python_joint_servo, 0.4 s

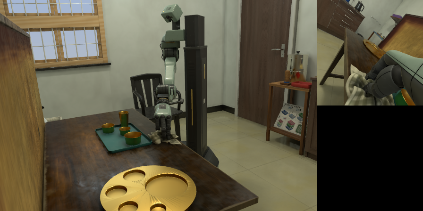R joints -107 51 58 1 -55 -2, -189 817 745, -9 29 -95, -29 91 30, 0, tips 19 45 149, 30 60 150, 8 62 149, -14 52 68. Torso joints 364. Base. Camera -608 1824 1185, 39 -88 -25, -92 -40 -5
arm.servo_j([-1.861, 0.885, 1.020, 0.023, -0.953, -0.028])
arm.gripper.move(0.000)
arm.move_thumb(0.019, 0.045, 0.149)
arm.move_index(0.030, 0.060, 0.150)
arm.move_middle(0.008, 0.062, 0.149)
arm.move_ring(-0.014, 0.052, 0.068)
torso.move(0.364)
base.move(0.000, 0.000, 0.000)

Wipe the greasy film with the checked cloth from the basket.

arm.servo_j([-1.785, 0.715, 1.344, 0.090, -1.104, -0.098])
arm.move_thumb(0.024, 0.083, 0.132)
arm.move_index(0.025, 0.041, 0.142)
arm.move_middle(0.006, 0.045, 0.140)
